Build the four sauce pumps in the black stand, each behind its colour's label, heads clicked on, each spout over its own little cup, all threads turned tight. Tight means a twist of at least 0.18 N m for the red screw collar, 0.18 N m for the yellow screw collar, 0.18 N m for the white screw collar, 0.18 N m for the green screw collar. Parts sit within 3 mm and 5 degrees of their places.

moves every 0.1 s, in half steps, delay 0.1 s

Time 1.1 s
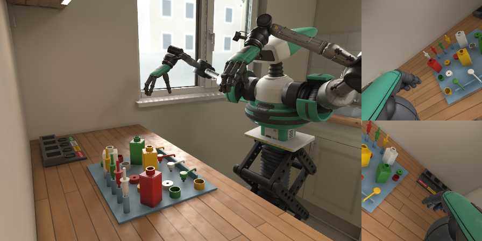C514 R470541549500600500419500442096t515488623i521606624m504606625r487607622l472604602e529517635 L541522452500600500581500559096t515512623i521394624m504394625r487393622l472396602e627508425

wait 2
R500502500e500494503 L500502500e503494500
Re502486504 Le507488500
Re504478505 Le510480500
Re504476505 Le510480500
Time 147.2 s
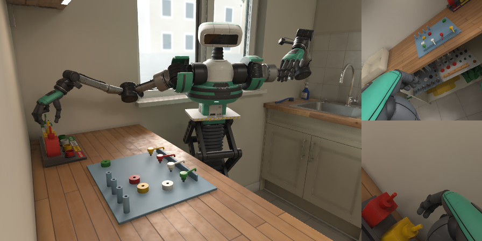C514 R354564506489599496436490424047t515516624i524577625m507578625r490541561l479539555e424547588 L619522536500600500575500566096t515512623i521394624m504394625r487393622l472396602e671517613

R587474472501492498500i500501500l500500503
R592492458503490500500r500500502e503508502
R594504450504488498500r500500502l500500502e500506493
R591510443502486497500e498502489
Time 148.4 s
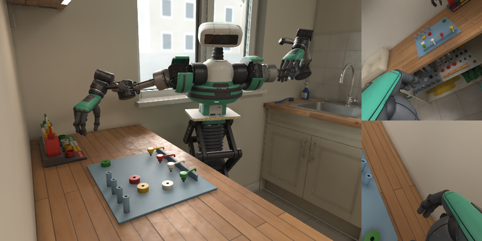C514 R411567473494600499460497408049t515515624i524578625m507579625r490540566l478540560e421543579 L619522537500600500575500566096t515512623i521394624m504394625r487393622l472396602e671517613

R582524439501484498500e492466450
R580524437500486497500e494458444
R579526436500486497500e496448440
R579528436501484496500e500438436
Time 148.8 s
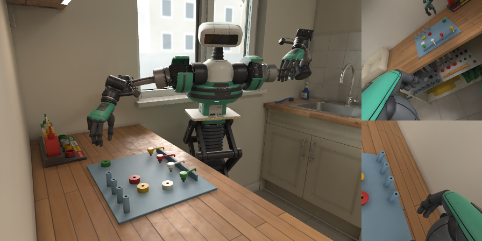C514 R429572460496600499471498404049t515515624i524578625m507579625r490540566l478540560e420535568 L619522537500600500575500566096t515512623i521394624m504394625r487393622l472396602e671517613

R579530436500484497500e507440426
R579532436500486497500
R578534433500486497500
R577534435500488497500
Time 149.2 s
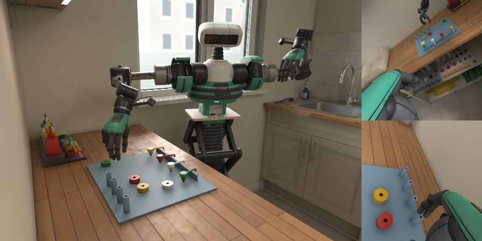C514 R446579446498600500482500402049t515515624i524578625m507579625r490540566l478540560e422523552 L619522537500600500575500566096t515512623i521394624m504394625r487393622l472396602e671517613

R573538437498488496500e539482422
R570542442498490496500e541494426 Le501504496
R556544454498492499500
R539538467
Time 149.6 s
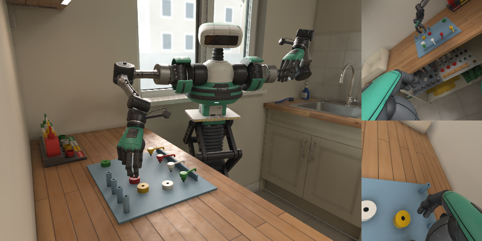C514 R462589433500600501490501401049t515515624i524578625m507579625r490540566l478540560e430518535 L619522536500600500575500566096t515512623i521394624m504394625r487393622l472396602e671518613

R517526483
hold
hold
hold
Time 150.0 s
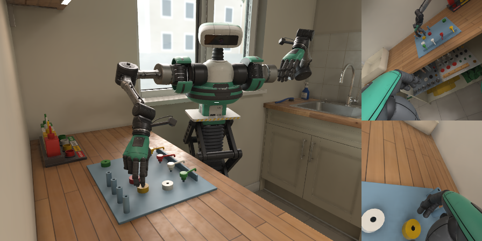C514 R465593430500600500491500400049t515515624i524578625m507579625r490540566l478540560e435518529 L619522536500600500575500566096t515512623i521394624m504394625r487393622l472396602e671518613

hold
hold
R501514498
R501530498
R500534500
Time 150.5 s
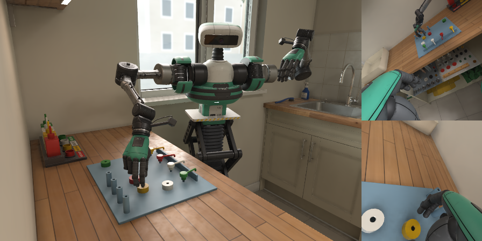C514 R465594430500600500491500400049t515515624i524578625m507579625r490540566l478540560e435518528 L619522537500600500575500566096t515512623i521394624m504394625r487393622l472396602e671518613

R500528500
R500516500
hold
hold
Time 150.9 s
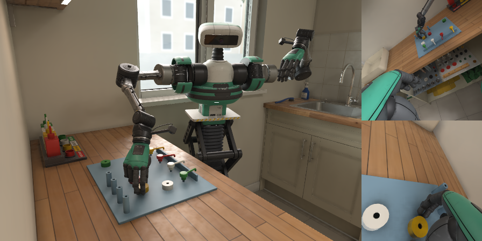C514 R465600430500600500491500400049t515515624i524578625m507579625r490540566l478540560e436520527 L619522536500600500575500566096t515512623i521394624m504394625r487393622l472396602e671518613

hold
R500498500500498500500t500506500i500495500m500495500
Rt500511500i500489500m500489500
Rt500512500i500489500m500488500
R497496500500504500500t500503499i500499500m500499500
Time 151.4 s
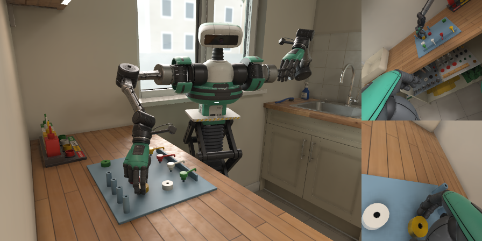C514 R465600430500600500492500400039t515520625i524573625m507574625r490540566l478540560e436520527 L619522536500600500575500566096t515512623i521394624m504394625r487393622l472396602e671518613

R485474511500502500500t500506498i500499499m499500499r500501498l501500498
R467448521t501512497i499497499m499497498r500500497
R446440537i499494499m500495498r500500497l501500497
R426444550i499493499m500494498r500500497
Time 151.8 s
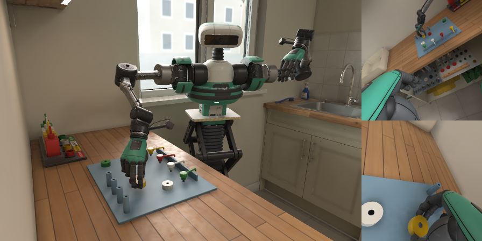C514 R462595432500600500491500400032t515524624i524571625m506571625r490540564l479540558e432519531 L619522536499600500575500566096t515512623i521394624m504394625r487393622l472396602e671518613

R417450556t501510498r500500497l500500498
R414456556m500494499r500500497l500500498
R414460556r500500497l500500498
R414460556m500495499l500501498
